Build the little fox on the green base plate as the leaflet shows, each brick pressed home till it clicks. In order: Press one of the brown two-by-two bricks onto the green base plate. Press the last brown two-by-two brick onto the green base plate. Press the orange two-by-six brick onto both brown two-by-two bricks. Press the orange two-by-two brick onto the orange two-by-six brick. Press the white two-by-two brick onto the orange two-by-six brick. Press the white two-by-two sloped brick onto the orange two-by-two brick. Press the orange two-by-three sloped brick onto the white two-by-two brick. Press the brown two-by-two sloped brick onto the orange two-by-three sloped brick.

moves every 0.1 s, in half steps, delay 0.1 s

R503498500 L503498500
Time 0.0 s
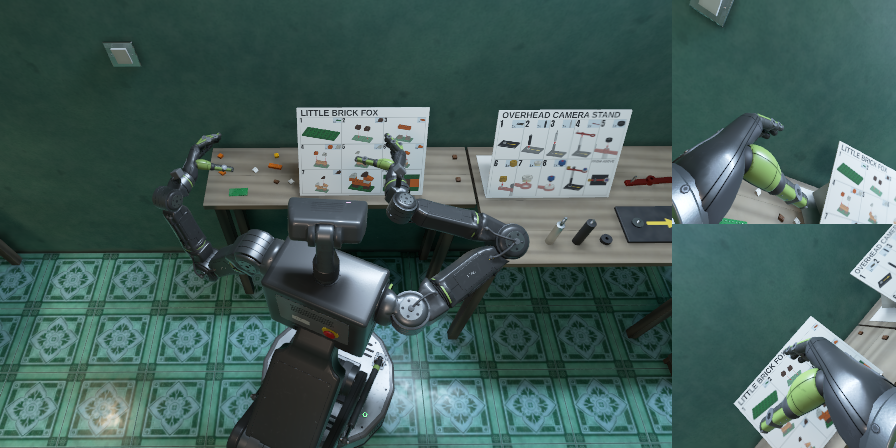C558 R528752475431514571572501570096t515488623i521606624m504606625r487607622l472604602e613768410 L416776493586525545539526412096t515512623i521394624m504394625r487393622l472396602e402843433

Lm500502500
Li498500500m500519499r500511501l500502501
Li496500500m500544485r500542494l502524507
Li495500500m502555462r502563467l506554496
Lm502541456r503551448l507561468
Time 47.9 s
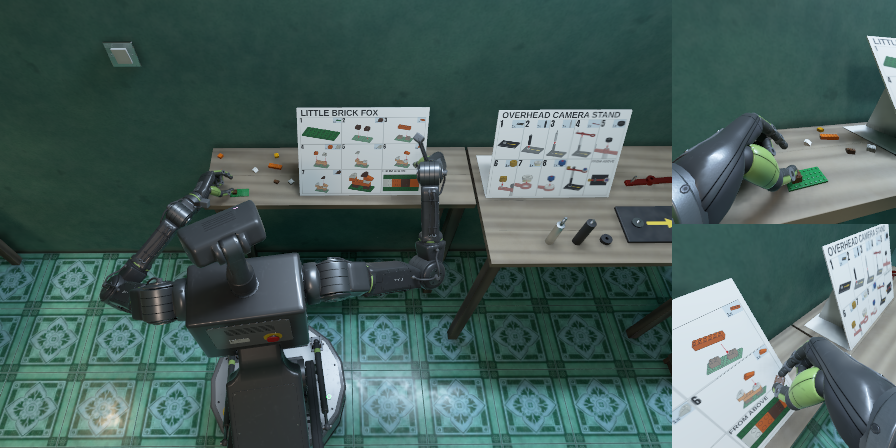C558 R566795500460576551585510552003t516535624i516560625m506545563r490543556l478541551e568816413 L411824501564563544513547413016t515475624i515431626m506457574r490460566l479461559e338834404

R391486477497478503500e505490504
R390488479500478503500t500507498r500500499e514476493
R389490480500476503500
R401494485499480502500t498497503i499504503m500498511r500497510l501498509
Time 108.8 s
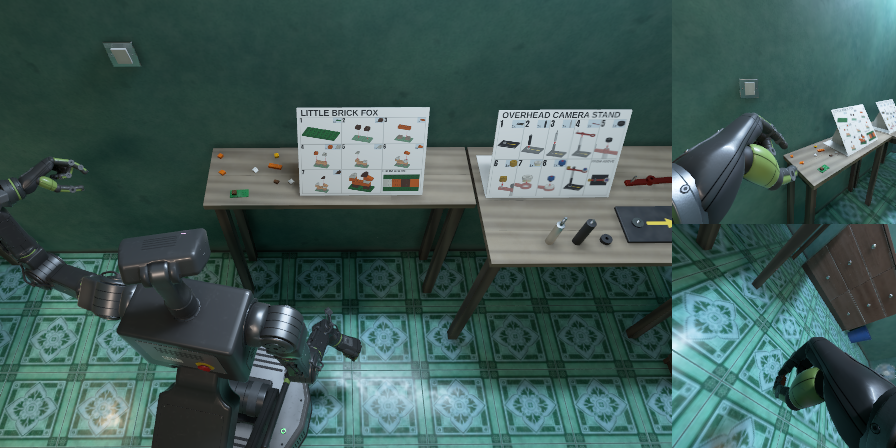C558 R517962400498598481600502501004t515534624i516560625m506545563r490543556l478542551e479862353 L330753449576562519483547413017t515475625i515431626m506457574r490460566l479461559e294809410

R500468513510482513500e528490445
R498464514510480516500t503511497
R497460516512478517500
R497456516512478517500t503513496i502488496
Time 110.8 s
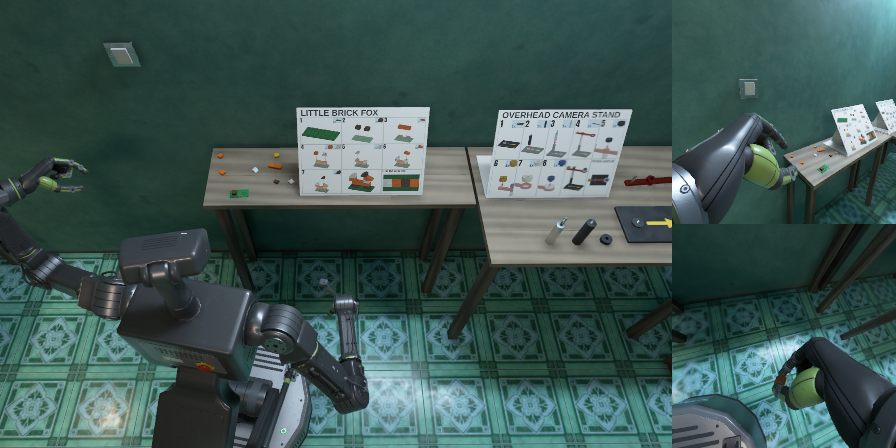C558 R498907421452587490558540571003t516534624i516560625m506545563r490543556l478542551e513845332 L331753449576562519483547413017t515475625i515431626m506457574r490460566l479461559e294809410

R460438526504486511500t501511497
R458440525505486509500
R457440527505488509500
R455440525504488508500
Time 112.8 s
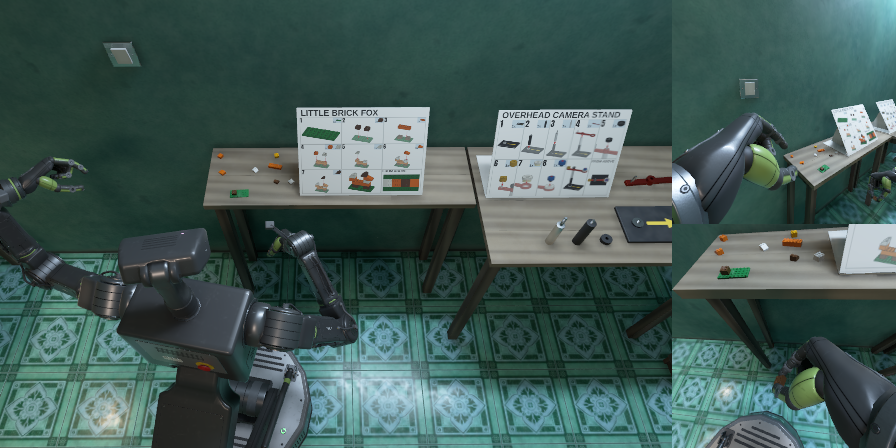C558 R447845449439578488518529594004t516534624i516560625m506545563r490543556l478542551e505849382 L330753450576562519483547413017t515475625i515431626m506457574r490460566l479461559e294809410

R458446538512496505500
R463446542512496505500
R464448546512498505500
R471450551512498507500
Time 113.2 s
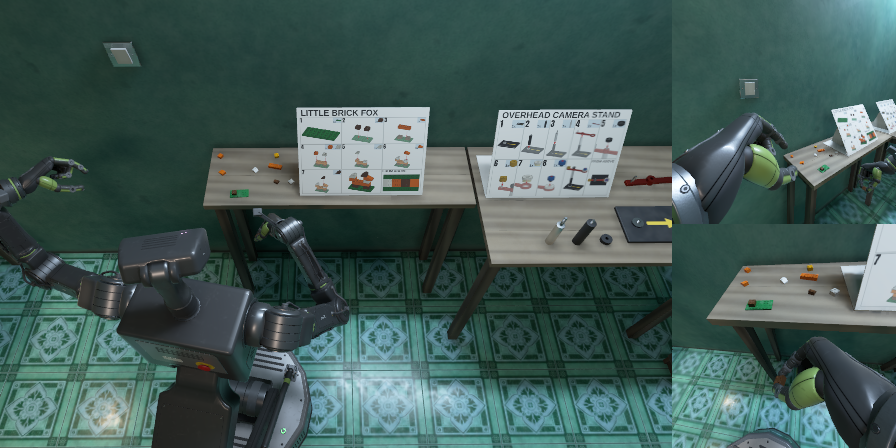C558 R437832459437577493514520597004t516534624i516560625m506545563r490543556l478542551e497844398 L331753450576562519483547413017t515475625i515431626m506457574r490460566l479461559e294809410

R477452553512498507500
R483454558513500506500
R487460562512502505500e497466541
R498468568512504505500t500513496i502488496e513462534
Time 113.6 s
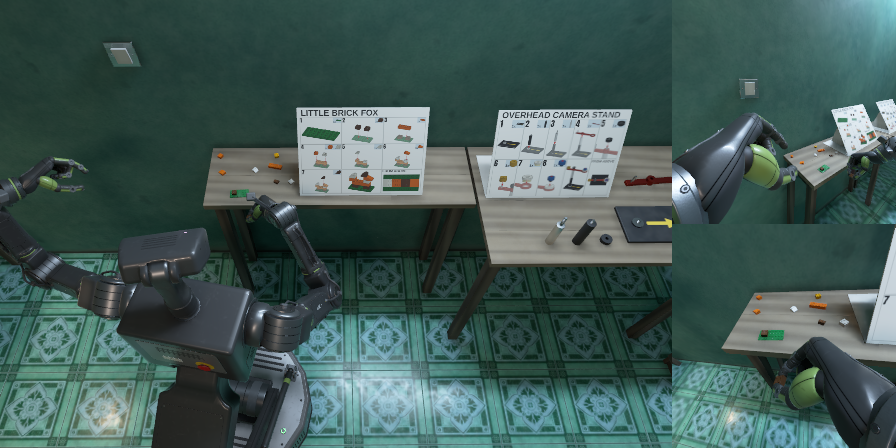C558 R431822471434575499512512599004t516534624i516560625m506545563r490543556l478542551e494838407 L331753450576562519483547413017t515475625i515431626m506457574r490460566l479461559e294809410

R508474572513504506500t500515495i502485495e510470526
R516486568512504505500t501518494i503483494
R521496562509506505500t502520493i503480493
R524506556507506504500t503522491i504478491
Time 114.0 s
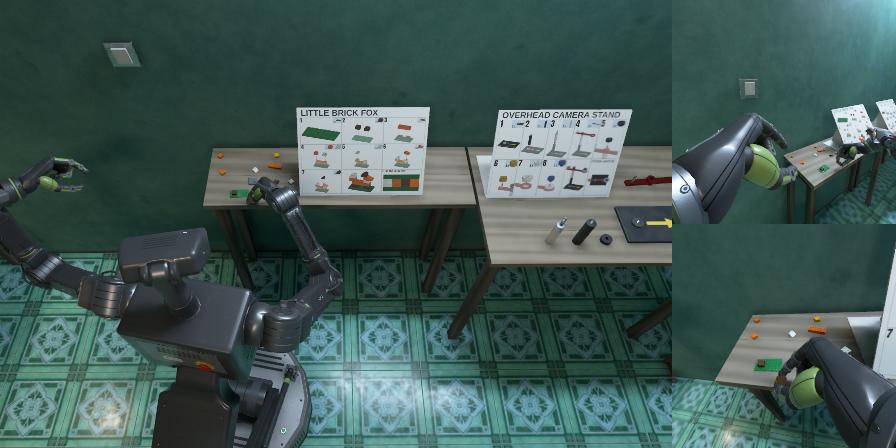C558 R432817485432573506514505599003t515534624i516560625m506545563r490543556l478542551e495834411 L331753450576562519483547413017t515475625i515431626m506457574r490460566l479461559e294809410

R524516546507506504500t503520493i503480492
R522524536t502512496i502487495l500500499
R520528527504504501500t502510497i499489496
R516526518
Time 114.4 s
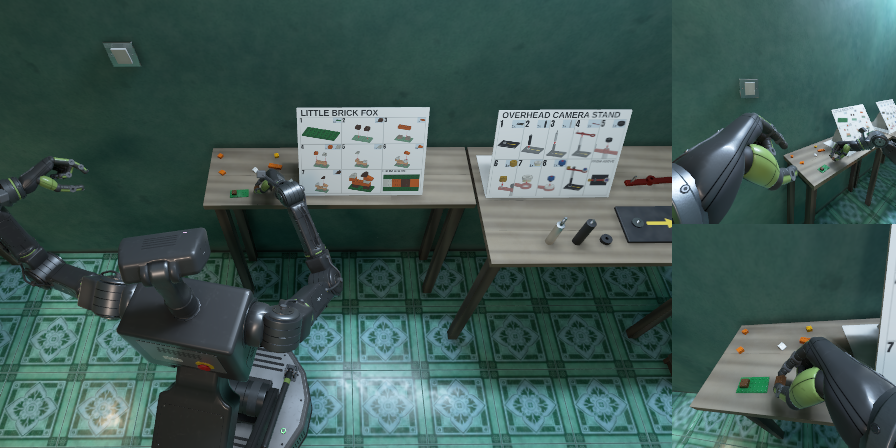C558 R437821495430571511517502599003t514535624i516560626m506545563r490543556l478542551e494834411 L331753450576562519483547413017t515475625i515431626m506457574r490460566l479461559e294809410

R511526512t502511497
R505514504
R503504500
hold
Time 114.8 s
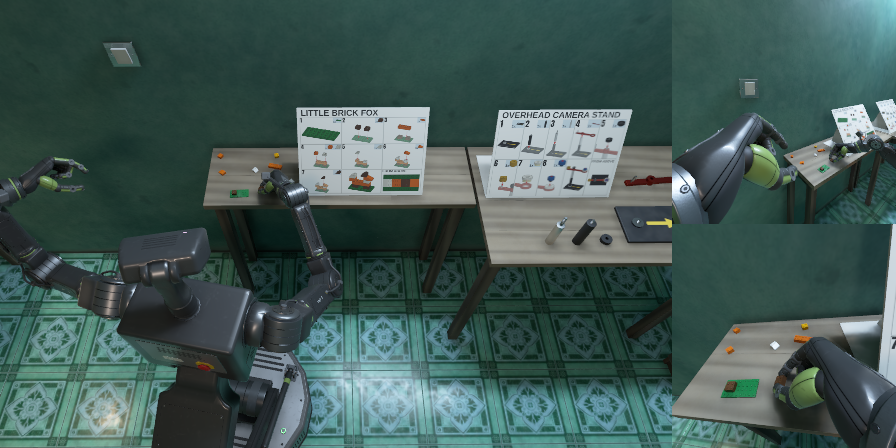C558 R439826499430570513518500598004t515534624i516560625m506545563r490543555l478542550e495835410 L331753450576562519483547413017t515475625i515431626m506457574r490460566l479461559e294809410

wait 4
R503496497
hold
hold
hold
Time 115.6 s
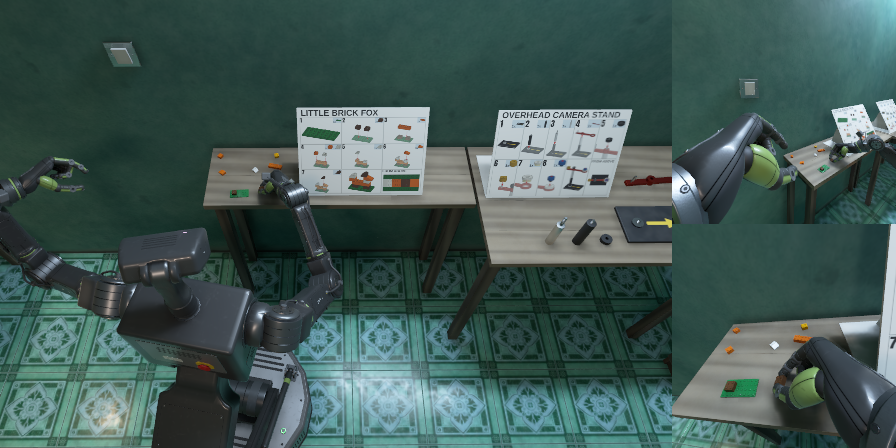C558 R439825498430570513518500598004t515534624i516560625m506545563r490543555l478542550e495835410 L331753450576562519483547413017t515475625i515431626m506457574r490460566l479461559e294809410

R500504497
R500516497
R500520497500502500500
R501512498
R501506498t502513496i502488496l500500501
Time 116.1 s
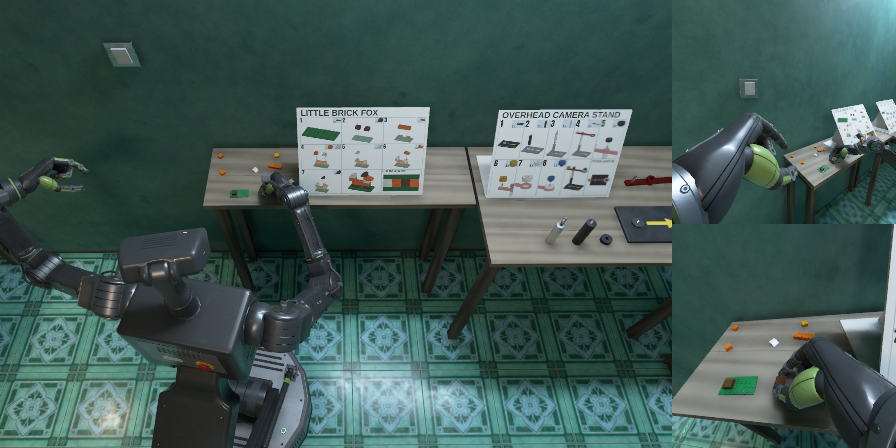C558 R439828498430570513519500598004t515534624i516560625m506545563r490543555l478542550e495837409 L331753450576562519483547413017t515475625i515431626m506457574r490460566l479461559e294809410

Rt502515495i502485495
Rt502518494i503483494
R500504500t502520492i503481492l501500500
Rt502523491i504479491
